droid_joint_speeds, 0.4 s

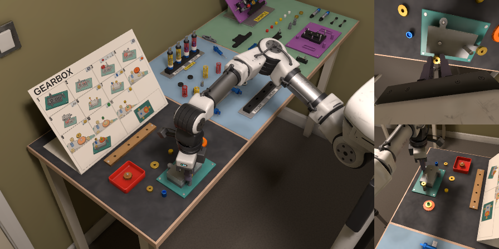R joints 4 108 -86 108 108 -88 70, 526 367 60, 0 0 -100, 57 -82 0, 18. Torso joints 513. Camera -7 815 952, 55 -45 -70, -64 -77 0

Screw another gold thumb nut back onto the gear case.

[-0.01, 0.01, 0.00, -0.01, 0.01, 0.00, 2.07, 0.92, 0.001]
